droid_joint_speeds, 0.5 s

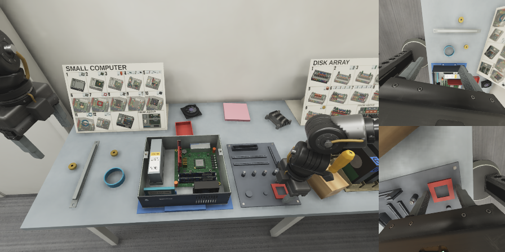R joints 88 51 -122 119 -61 -16 65, 396 -346 15, 0 0 -100, -100 2 0, 64. L joints 135 44 -122 125 -73 26 -117, 430 311 307, 0 0 -100, 97 -23 0, 87. Torso joints 780. Base. Head -3 47. Camera 130 -4 650, 68 -4 -73, -5 -100 0

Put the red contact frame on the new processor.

[0.00, 0.00, 0.00, 0.01, -0.01, 0.00, 0.01, 0.59, 0.00, 0.00, 0.00, 0.00, 0.00, 0.00, 0.00, 0.21, 0.000, 0.000, 0.000, 0.000, 0.00, 0.00]
